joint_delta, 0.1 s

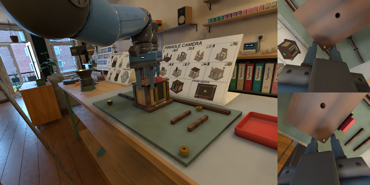R joints -31 13 88 1 -99 -14, 456 12 118, 1 2 -100, 71 -70 -1, 35. L joints -11 29 63 4 -95 -124, 583 105 117, -7 -6 -100, -71 70 0, 35. Torso joints 821. Base. Camera 147 -376 240, 55 78 -28, 79 -60 -11

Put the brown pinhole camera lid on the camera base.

R500501492500514502499 L499500488502506497499 B500500500
